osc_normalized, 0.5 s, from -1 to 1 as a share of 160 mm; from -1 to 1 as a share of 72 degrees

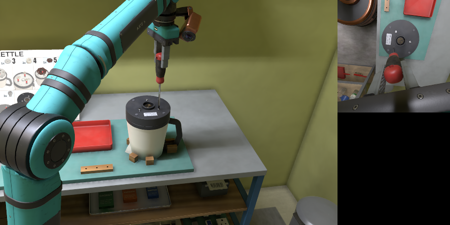R 352 -532 394, 0 0 -100, 100 -7 0, 31. Base. Camera -412 10 811, 67 -51 -54, -57 -82 7

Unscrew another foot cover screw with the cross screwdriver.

[-0.009, -0.008, 0.001, -0.001, 0.002, 0.813, 0.61, 0.000, 0.000, 0.000]
